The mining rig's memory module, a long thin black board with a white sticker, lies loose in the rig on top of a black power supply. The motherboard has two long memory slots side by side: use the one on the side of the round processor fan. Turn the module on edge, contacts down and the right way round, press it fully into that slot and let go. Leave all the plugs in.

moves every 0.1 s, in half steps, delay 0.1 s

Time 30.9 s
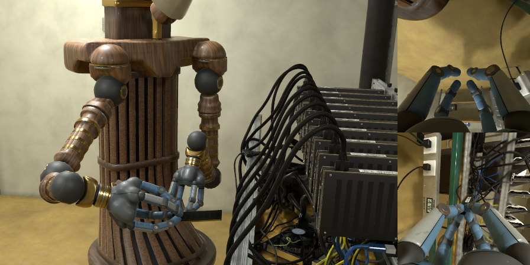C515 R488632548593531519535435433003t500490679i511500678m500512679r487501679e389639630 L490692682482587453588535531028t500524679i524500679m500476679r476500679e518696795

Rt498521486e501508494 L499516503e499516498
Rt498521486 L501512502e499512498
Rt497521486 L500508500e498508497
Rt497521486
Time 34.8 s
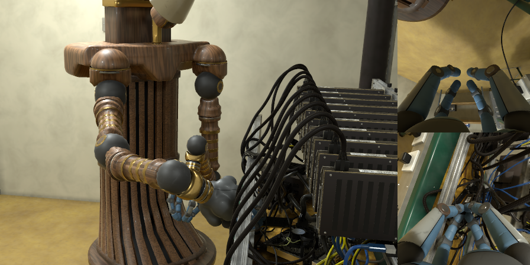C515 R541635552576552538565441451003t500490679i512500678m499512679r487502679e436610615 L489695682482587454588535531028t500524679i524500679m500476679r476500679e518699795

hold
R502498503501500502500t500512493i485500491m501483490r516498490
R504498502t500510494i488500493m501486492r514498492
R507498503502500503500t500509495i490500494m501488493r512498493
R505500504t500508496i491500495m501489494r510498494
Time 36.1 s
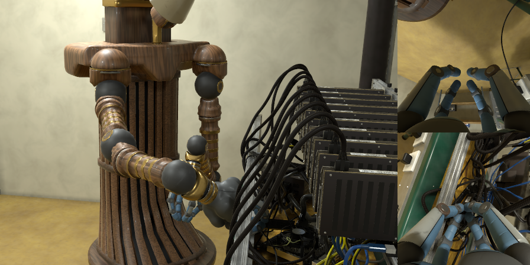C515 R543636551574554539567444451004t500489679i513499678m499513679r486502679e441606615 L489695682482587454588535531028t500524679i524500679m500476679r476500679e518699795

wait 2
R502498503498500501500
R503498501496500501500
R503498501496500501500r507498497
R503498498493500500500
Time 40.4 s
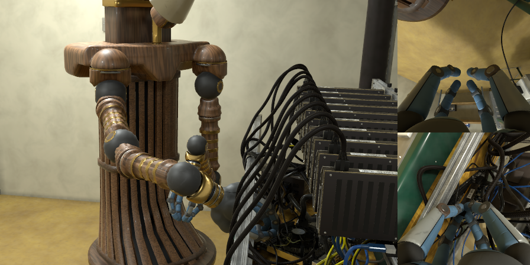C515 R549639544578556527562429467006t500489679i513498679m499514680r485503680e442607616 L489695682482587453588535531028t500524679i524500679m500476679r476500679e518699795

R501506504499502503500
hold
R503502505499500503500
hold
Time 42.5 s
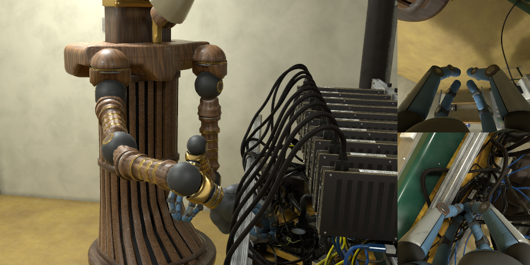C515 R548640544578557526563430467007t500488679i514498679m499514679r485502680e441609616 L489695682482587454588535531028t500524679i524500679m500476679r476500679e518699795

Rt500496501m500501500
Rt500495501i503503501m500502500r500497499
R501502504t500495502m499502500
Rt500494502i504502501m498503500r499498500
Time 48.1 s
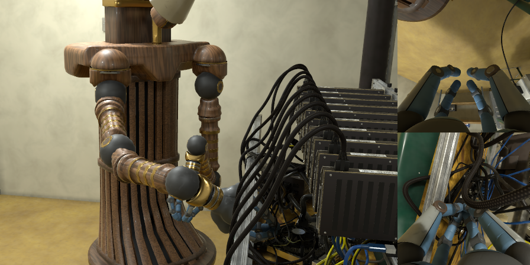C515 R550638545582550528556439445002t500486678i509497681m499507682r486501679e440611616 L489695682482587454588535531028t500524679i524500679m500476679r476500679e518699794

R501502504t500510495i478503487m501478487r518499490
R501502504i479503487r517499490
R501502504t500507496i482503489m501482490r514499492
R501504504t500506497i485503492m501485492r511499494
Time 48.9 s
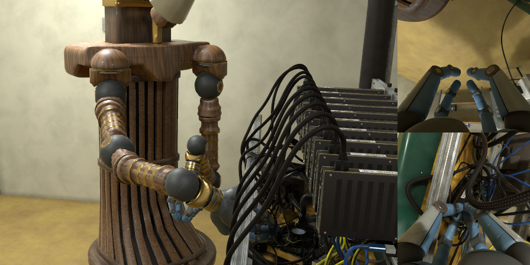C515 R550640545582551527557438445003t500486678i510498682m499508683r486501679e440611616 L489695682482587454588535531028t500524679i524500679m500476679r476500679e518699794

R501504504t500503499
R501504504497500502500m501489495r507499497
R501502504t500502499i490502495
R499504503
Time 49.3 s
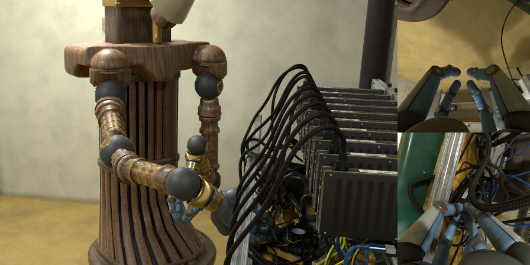C515 R550640545581553526558439446003t500486678i510498682m499508683r485501680e440611616 L489695682482587453588535531028t500524679i524500679m500476679r476500679e518699795

R499504503498500501500t500502499m501490495
Rr507499496
hold
Ri490502496
Rr506498497
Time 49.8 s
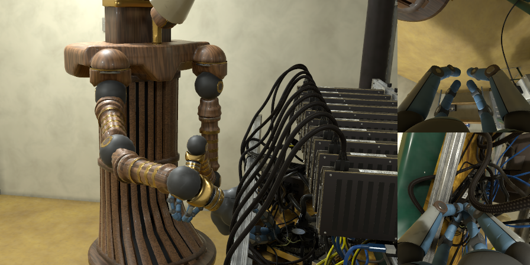C515 R550641545580554526558439447003t500486678i510498682m499509683r486502680e440611616 L489695682482587453588535531028t500524679i524500679m500476679r476500679e518699794

hold
Ri491502495
R499502503t500502500i495502496m501494497r505498498
Rt500499500i502502496m501502496r501498498
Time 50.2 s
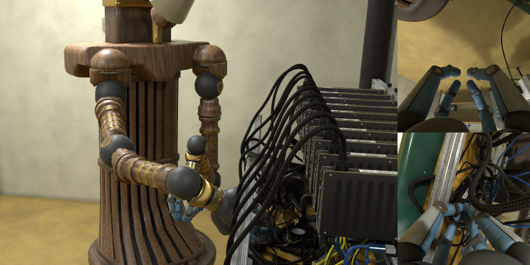C515 R550641545580554526558439447003t500486678i509498683m499509683r485502680e440611616 L489695682482587453588535531028t500524679i524500679m500476679r476500679e518699794

R501500504t500499500i505502496m501509498r500498499
R501498504i505501497m501506496
R501494504502500499500t500497501m501505497r500498499
R502492506m500503498
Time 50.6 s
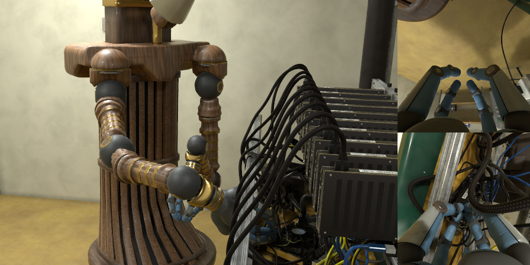C515 R550640545580553527558439446010t500485679i515500679m500515679r484501679e440611616 L489695682482587454588535531028t500524679i524500679m500476679r476500679e518699794

R504488507503502498500t500498501m500503499r500498499
R503486505r501498499
R502488506502500496500t500502499i497500499m500500499r503499499
R503492508t500504498i496500498m500497499r504500498
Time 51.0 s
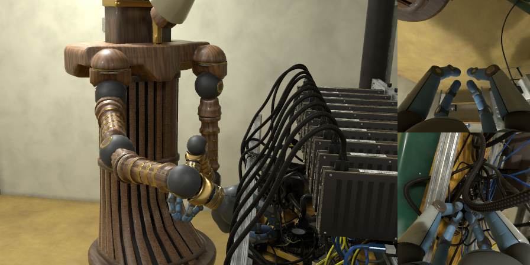C515 R551638546581552527557439445015t500483680i515500679m500517677r484500679e440611616 L489695682482587454588535531028t500524679i524500679m500476679r476500679e518699794

R502496506501500497500
Rm500498500
hold
Rr503498499
hold
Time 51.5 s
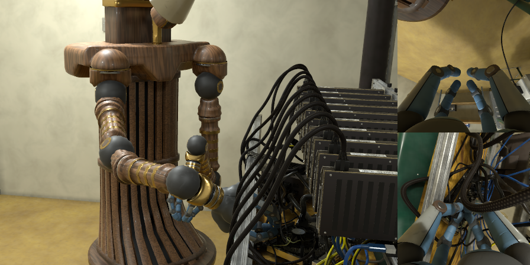C515 R551638546582550527556439444010t500485678i512500677m500514677r485502678e439612616 L489695682482587454588535531028t500524679i524500679m500476679r476500679e518699794

R501498504
R501500504
R501504504498500501500
R499504503497500502500
R501504502496500505500
R502504503496500505500
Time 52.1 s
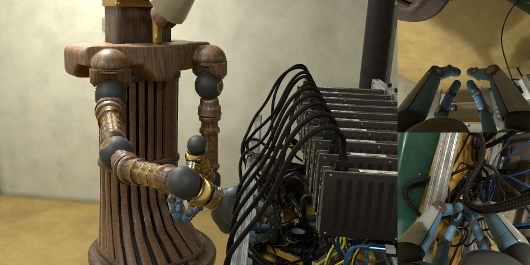C515 R551639546581552527557439445010t500485678i512500677m500514677r485502678e439612616 L489695682482587454588535531028t500524679i524500679m500476679r476500679e518699795

R501502504495500503500
hold
R499500503
hold
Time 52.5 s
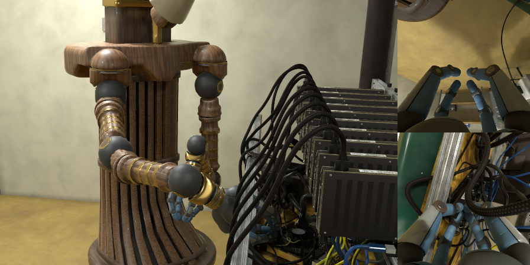C515 R551640546580554525558438447009t500485678i512500677m500514677r485502678e439612616 L489695682482587454588535531028t500524679i524500679m500476679r476500679e518699794

hold
hold
Rt500501500i500500501r502498499
Rt500499500i503500501m500502501r499498500
R501496504t500494501i508500502m500506502r495498501
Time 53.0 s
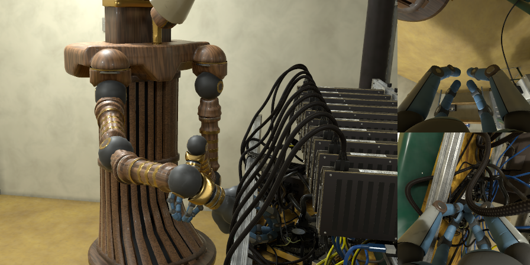C515 R551640546580554525558438447009t500485678i512500678m500514677r485502679e439612616 L489695682482587454588535531028t500524679i524500679m500476679r476500679e518699794

Ri508500501m500507502r494498500
R502494503t500495501m500506502r495499500
Rt500497500m500504501r496500500
R501496504m500503501r497500501
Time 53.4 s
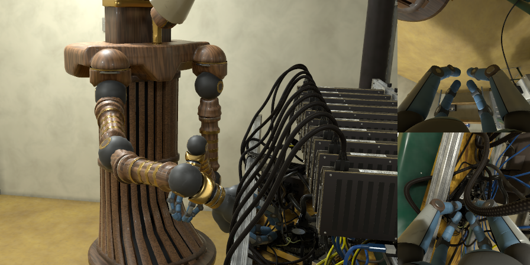C515 R551639546580554525558438447023t500479679i520500679m500521679r480500678e439612616 L489695682482587454588535531028t500524679i524500679m500476679r476500679e518699794

Rr497500501
Rt500501500
Rm500501500
Rr499500500
Rm500500499
hold
R501496504m500499500r500501500
R499494503503500501500t500501500i498500500r501500500
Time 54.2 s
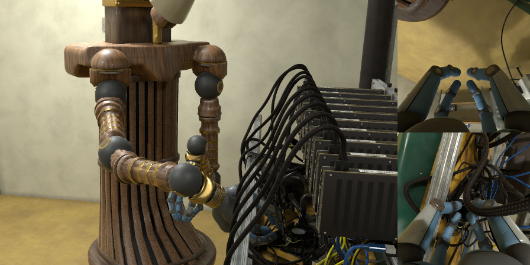C515 R551639546580554525558438447023t500480679i521500679m500522679r478500679e439612616 L489695682482587454588535531028t500524679i524500679m500476679r476500679e518699794

R499494503t500502499i497500499m500498499r503500499
R501492504503500498500t500513493i481500489m500482490r518500490
R501494504t500503500i497500500m500497500r503500500
R501496504502498499500t500500503i500500503m500500503r500500503
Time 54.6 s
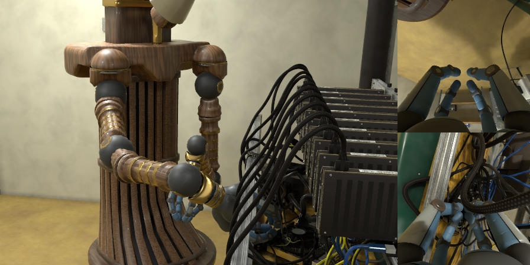C515 R551638546581553526557439445006t500487675i511500674m500513674r487500674e439612616 L489695682482587454588535531028t500524679i524500679m500476679r476500679e518699794

Rt500499503i503500504m500503504
Rt500503500i497500501m500498501r502500501
R499498503499502503500t500505500i495500500m500495500r505500500
R499500503t500505500i495500500r505500500
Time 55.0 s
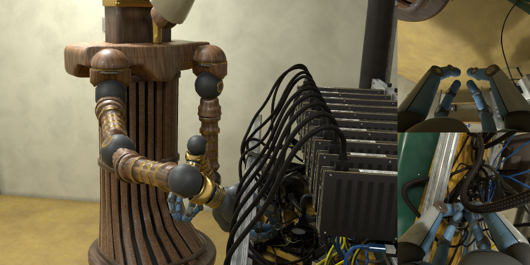C515 R551638546581552527558440445009t500487678i513500679m500515679r485500679e440611616 L489695682482587454588535531028t500524679i524500679m500476679r476500679e518699794

R501504504498500504500t500505500i494500500m500495500r505500500
R501506504t500506500i493500500m500494500r506500500
R502504503t500501499i491500500m500493499r507500499
R502508503499500503500i490499498m500491500r509499500
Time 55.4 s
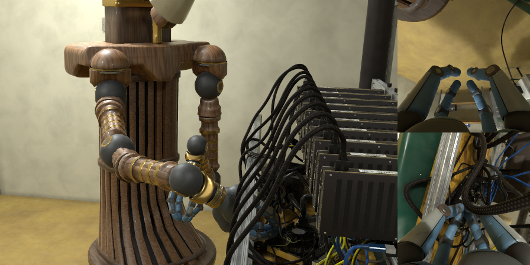C515 R551639546580554527559440445004t500489681i511501683m500513681r488501681e440611616 L489695682482587453588535531028t500524679i524500679m500476679r476500679e518699794

R502512503m500489499r510499499
R501512504499500503500t500509496i485499492m500483493r516499493
R501514504m500485489r513499490
R501514502499500503500
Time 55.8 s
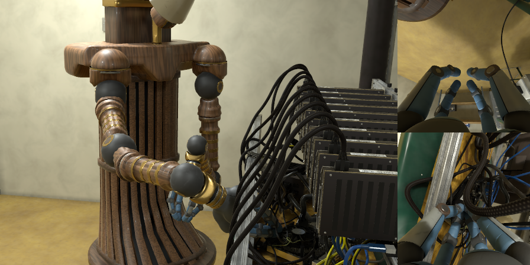C515 R551640546579555527560441446003t500490680i510500683m501513684r492502682e441610616 L489695682482587453588535531028t500524679i524500679m500476679r476500679e518699795

hold
hold
Ri485499493m497484492
R501510502
R501506502501502497500r508497496
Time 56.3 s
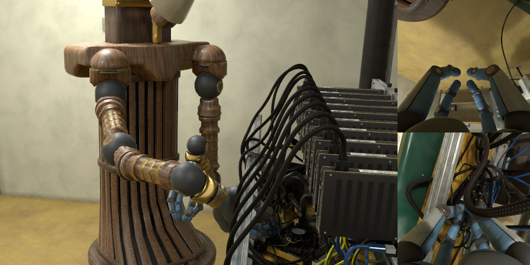C515 R551640546578556527561441446005t500491680i510501683m503514683r494503679e442610616 L489695682482587453588535531028t500524679i524500679m500476679r476500679e518699794

R501500502501502494500m498483491
R500494500503500493500 L499498503
R497488499503500491500
R493484500504500488500
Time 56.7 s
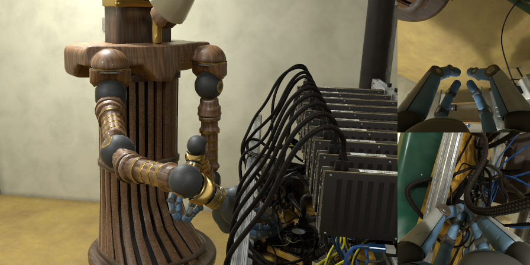C515 R551639546580553527558440445006t500489681i510500683m502514683r493502679e440612616 L489695682482587454588535531028t500524679i524500679m500476679r476500679e518699794

R484486498505500485500
R476490496505500485500t500509495i485500492r510498494
R468492495505500485500t500510495i483500492m498482491r511498494
R463492495503500486500t500511494i482500491m498481490r512498493e479510497
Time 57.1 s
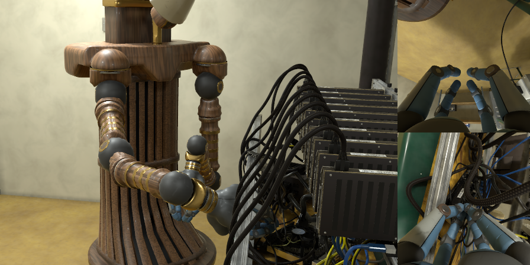C515 R547637545586543529551436443005t500489680i509500683m502514683r493502679e437615616 L489695682482587454588535531028t500524679i524500679m500476679r476500679e518699794

R458494494503500491500t500512494i481500490m498480489r513498492 L501500502
R454492492503500493500t500512493i480500489m498479488r514498492
R450494492503502493500t500509495i485500492m498484491r509498494
R445494493501502494500t500505497i493500494m498490494r503498497
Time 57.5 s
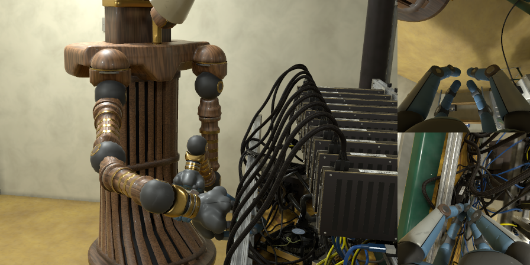C515 R537636542589536529546434441005t500489680i509500683m502514683r493502679e429618616 L489695682482587454588535531028t500524679i524500679m500476679r476500679e518699795

R441496493501502497500t500499498i504500496m498499496r495498499
R437494496501504497500t500502499i500500496m498496497r498498500
R430496496501506497500t500497499i505500497m498501497r493498500e445522503
R423496496501506497500t500500499i501500498m499498498r497499500
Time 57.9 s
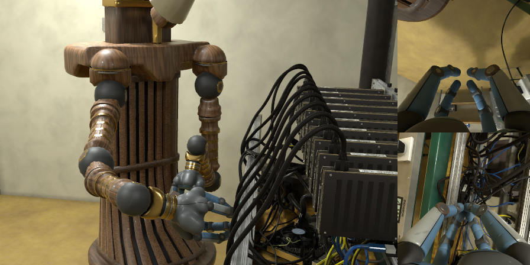C515 R523635540590533527543433439007t500487680i512500680m501514681r490501679e417624617 L489695682482587454588535531028t500524679i524500679m500476679r476500679e518699795

R418494499501506497500t500494499i506500499m499504498r492499500
R416496500502506499500t500498499i502500500m500501499r497499500
R416494500500506500500t500494500i507500501m500507500r493500501
R421494499499506498500t500498500i503500500m500503500r497500500
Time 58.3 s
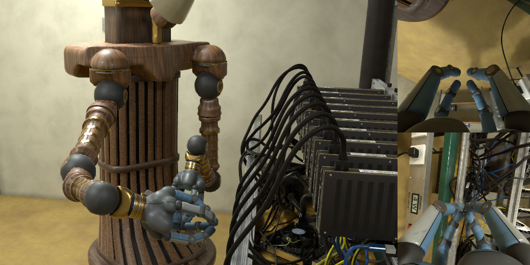C515 R505634539592532522538433437013t500483679i516500679m500516678r484500678e403631621 L489695682482587454588535531028t500524679i524500679m500476679r476500679e518699795

R438496500t500493500i508500500m500508500r492500500e462506508
R461498502502502499500t500493500i507500500m500507500r493500500
R482496502
Rt500498500
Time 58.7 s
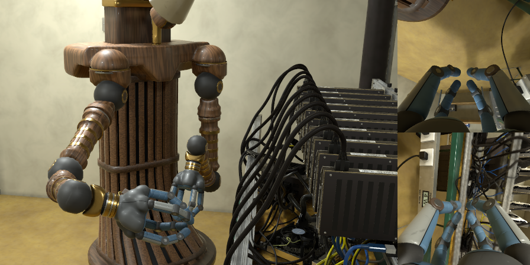C515 R493634538593531519536433435026t500477679i523500679m500523678r477500678e397633623 L489695682482587454588535531028t500524679i524500679m500476679r476500679e518699795

hold
hold
hold
R499496503
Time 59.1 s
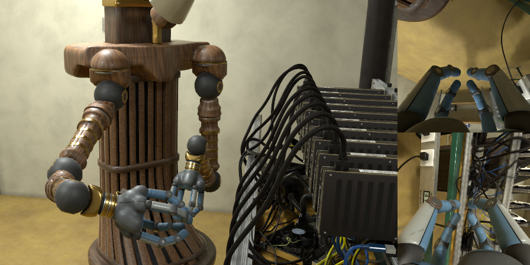C515 R493634538593531519536433435031t500475679i525500679m500525678r475500679e397633623 L489695682482587454588535531028t500524679i524500679m500476679r476500679e518699795

hold
hold
hold
hold
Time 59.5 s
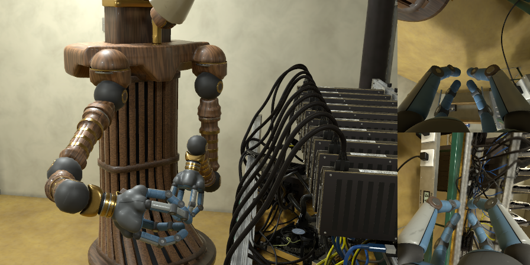C515 R493634538593531519536433435032t500475679i525500679m500525679r475500679e397632623 L489695682482587454588535531028t500524679i524500679m500476679r476500679e518699795

hold
hold
hold
hold
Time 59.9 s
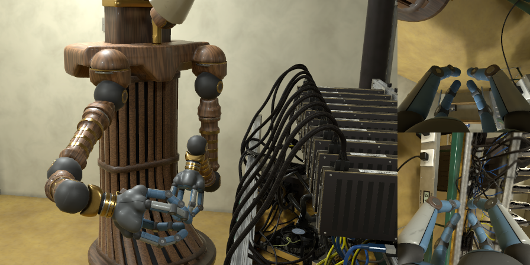C515 R493634538593531519536433435032t500475679i525500679m500525679r475500679e397632623 L489695682482587454588535531028t500524679i524500679m500476679r476500679e518699795

done
